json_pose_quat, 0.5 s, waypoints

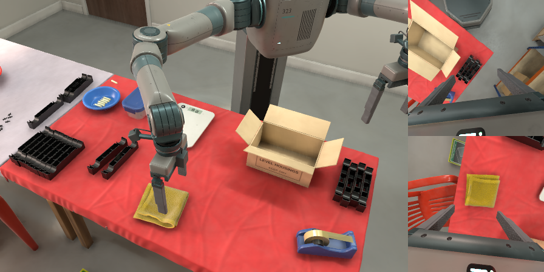R 632 -643 135, 1 0 -100, -79 61 0, 128. L 659 -3 267, 0 0 -100, 0 100 0, 128. Camera 1206 -745 898, -68 23 -69, 32 95 0
{"right": {"position": [0.632, -0.643, 0.135], "rotation": [0.004, -0.440, 0.898, -0.001], "gripper": 0.128}, "left": {"position": [0.659, -0.003, 0.267], "rotation": [0.001, 0.000, -1.000, -0.001], "gripper": 0.128}}

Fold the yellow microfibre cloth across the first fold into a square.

{"right": {"position": [0.629, -0.640, 0.161], "rotation": [0.001, -0.440, 0.898, 0.002]}}
